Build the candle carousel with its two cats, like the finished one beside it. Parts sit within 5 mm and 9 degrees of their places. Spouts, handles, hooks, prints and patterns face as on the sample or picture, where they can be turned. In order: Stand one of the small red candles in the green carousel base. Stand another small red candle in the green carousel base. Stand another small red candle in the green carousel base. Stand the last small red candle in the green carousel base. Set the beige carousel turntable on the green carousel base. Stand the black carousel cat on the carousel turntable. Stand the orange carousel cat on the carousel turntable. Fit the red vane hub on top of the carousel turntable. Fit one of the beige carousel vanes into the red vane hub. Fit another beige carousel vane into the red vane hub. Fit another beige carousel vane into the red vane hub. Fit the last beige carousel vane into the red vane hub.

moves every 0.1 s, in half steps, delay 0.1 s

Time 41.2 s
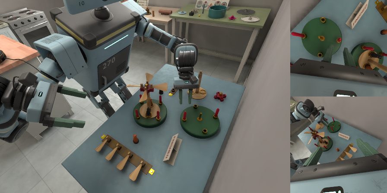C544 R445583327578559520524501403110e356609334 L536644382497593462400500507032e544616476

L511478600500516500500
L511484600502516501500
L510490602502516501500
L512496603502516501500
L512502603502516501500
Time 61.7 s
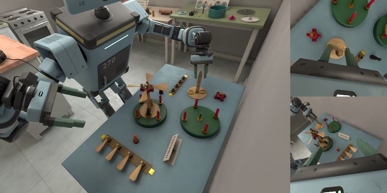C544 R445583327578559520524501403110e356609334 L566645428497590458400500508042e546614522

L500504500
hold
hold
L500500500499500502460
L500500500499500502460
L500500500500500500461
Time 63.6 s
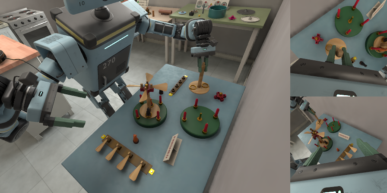C544 R445583327578559520524501403110e356609334 L565625418505590457401499488019e551608510

L490448429501464498500
L487466421500464500500
L485490413498464499500
L484508406498464499500
L481514402500466500500
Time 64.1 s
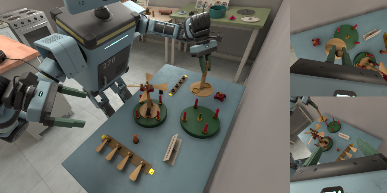C544 R445583327578559520524501403110e356609334 L562613400518591461409500459019e552602485

L480514404500466500500
L482522414498470499500
L485530429498474499500
L493534458500484500500
L498532483500494500500
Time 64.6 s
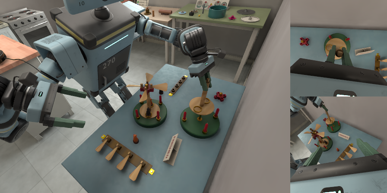C544 R445583327578559520524501403110e356609334 L557619374530590469428501431019e543599461

L500522496
hold
hold
L500500500
hold
hold
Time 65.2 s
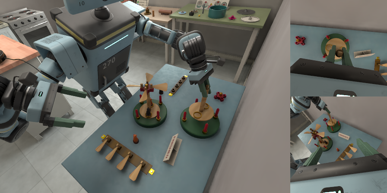C544 R445583327578559520524501403110e356609334 L556624371531590470429501429019e542601459

L502506501
L504510500497500501500
L503512499
L500512500
L499514502e496514500
L500516500
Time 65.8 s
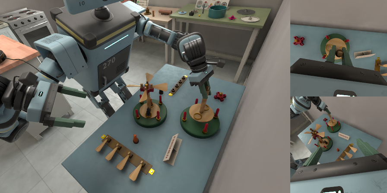C544 R445583327578559520524501403110e356609334 L557626371530590469429499429019e542603460

L500510500
hold
hold
hold
L500510500
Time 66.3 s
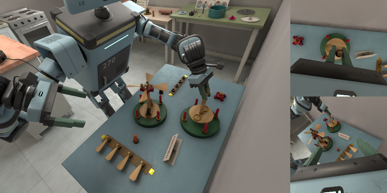C544 R445583327578559520524501403110e356609334 L557628371530590469429499429019e541604461

L500520500
L500528500
L500530500
L500532500
L500528500
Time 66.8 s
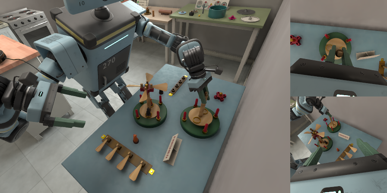C544 R445583327578559520524501403110e356609334 L557635371530590469430499429019e541607462

L500520500
L500514500
hold
hold
hold
L500504500500500500523
